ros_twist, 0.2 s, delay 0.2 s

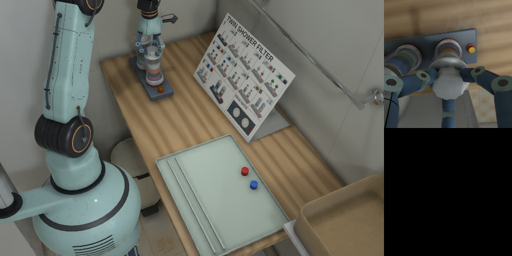R 378 -352 1039, 0 0 -100, -85 52 0, 35, tips 0 -24 146, 22 13 146, -23 14 146. Base. Camera -811 -107 1950, 63 -21 -75, -32 -95 1

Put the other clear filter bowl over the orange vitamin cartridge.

twist: {linear: {x: 0.000, y: 0.000, z: 0.000}, angular: {x: 0.00, y: 0.00, z: 0.00}}
gripper: {position: 0.042}
thumb: {thumb_x: 0.000, thumb_y: -0.030, thumb_z: 0.004}
index: {index_x: 0.032, index_y: 0.014, index_z: 0.006}
middle: {middle_x: -0.029, middle_y: 0.020, middle_z: 0.006}
cmd_vel: {linear: {x: 0.000, y: 0.000}, angular: {z: 0.00}}
